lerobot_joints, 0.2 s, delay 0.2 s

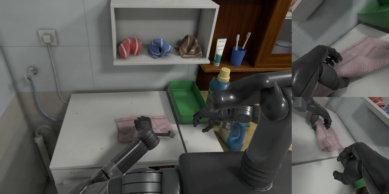R joints 77 48 -83 114 58 -41 26, 480 -67 93, 17 19 -97, 65 72 25, 29, tips 15 25 124, 21 68 125, 4 69 125, -13 69 122, -27 71 109. L joints 28 36 -42 116 -5 -70 57, 529 183 29, 43 3 -90, -90 -6 -43, 55, tips 15 -13 124, 21 -82 125, 4 -84 126, -13 -80 121, -28 -84 109. Torso joints 292. Base. Camera -252 249 786, 81 -7 -58, -6 -100 3
{"right_j1.pos": 76.8, "right_j2.pos": 48.5, "right_j3.pos": -83.2, "right_j4.pos": 114.3, "right_j5.pos": 58.5, "right_j6.pos": -41.4, "right_j7.pos": 26.3, "right_grip.pos": 30, "right_thumb_x.pos": 15.2, "right_thumb_y.pos": 24.8, "right_thumb_z.pos": 124.1, "right_index_x.pos": 21.1, "right_index_y.pos": 68.2, "right_index_z.pos": 125.1, "right_middle_x.pos": 3.8, "right_middle_y.pos": 68.6, "right_middle_z.pos": 125.1, "right_ring_x.pos": -12.7, "right_ring_y.pos": 68.8, "right_ring_z.pos": 122.0, "right_little_x.pos": -27.5, "right_little_y.pos": 70.6, "right_little_z.pos": 109.5, "left_j1.pos": 28.4, "left_j2.pos": 36.0, "left_j3.pos": -41.9, "left_j4.pos": 116.4, "left_j5.pos": -5.0, "left_j6.pos": -70.0, "left_j7.pos": 56.5, "left_grip.pos": 57, "left_thumb_x.pos": 15.2, "left_thumb_y.pos": -13.3, "left_thumb_z.pos": 124.2, "left_index_x.pos": 21.3, "left_index_y.pos": -82.2, "left_index_z.pos": 125.5, "left_middle_x.pos": 4.1, "left_middle_y.pos": -83.6, "left_middle_z.pos": 125.5, "left_ring_x.pos": -12.5, "left_ring_y.pos": -80.1, "left_ring_z.pos": 121.5, "left_little_x.pos": -27.5, "left_little_y.pos": -84.0, "left_little_z.pos": 109.4, "t1.pos": 292.4, "forward.pos": 0.0, "left.pos": 0.0, "turn_left.pos": 0.0}

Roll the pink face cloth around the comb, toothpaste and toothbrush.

{"right_j1.pos": 76.8, "right_j2.pos": 48.5, "right_j3.pos": -83.2, "right_j4.pos": 114.2, "right_j5.pos": 58.5, "right_j6.pos": -41.3, "right_j7.pos": 26.2, "right_grip.pos": 30, "right_thumb_x.pos": 15.3, "right_thumb_y.pos": 24.9, "right_thumb_z.pos": 124.1, "right_index_x.pos": 21.1, "right_index_y.pos": 68.4, "right_index_z.pos": 125.2, "right_middle_x.pos": 3.8, "right_middle_y.pos": 69.0, "right_middle_z.pos": 125.2, "right_ring_x.pos": -12.8, "right_ring_y.pos": 69.0, "right_ring_z.pos": 122.1, "right_little_x.pos": -27.5, "right_little_y.pos": 70.9, "right_little_z.pos": 109.1, "left_j1.pos": 33.3, "left_j2.pos": 35.3, "left_j3.pos": -41.9, "left_j4.pos": 113.6, "left_j5.pos": 6.1, "left_j6.pos": -75.5, "left_j7.pos": 52.7, "left_grip.pos": 45, "left_thumb_x.pos": 15.3, "left_thumb_y.pos": -20.1, "left_thumb_z.pos": 124.2, "left_index_x.pos": 21.3, "left_index_y.pos": -77.9, "left_index_z.pos": 125.5, "left_middle_x.pos": 4.1, "left_middle_y.pos": -80.7, "left_middle_z.pos": 125.4, "left_ring_x.pos": -12.5, "left_ring_y.pos": -76.1, "left_ring_z.pos": 121.5, "left_little_x.pos": -27.3, "left_little_y.pos": -78.4, "left_little_z.pos": 109.3, "t1.pos": 292.7, "forward.pos": 0.0, "left.pos": 0.0, "turn_left.pos": 0.0}
